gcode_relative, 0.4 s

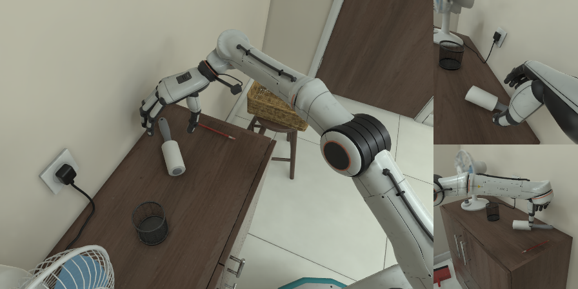R 740 358 98, -12 28 -95, 7 96 27, 100, tips 21 5 177, 30 127 178, 5 127 178, -18 128 173, -39 129 154. Camera 150 459 797, 56 -24 -80, -35 -93 3

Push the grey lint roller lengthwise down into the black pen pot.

G91 G1 X18.9 Y-9.7 Z-3.0 A1.4 B-2.4 C0.9 S100.4
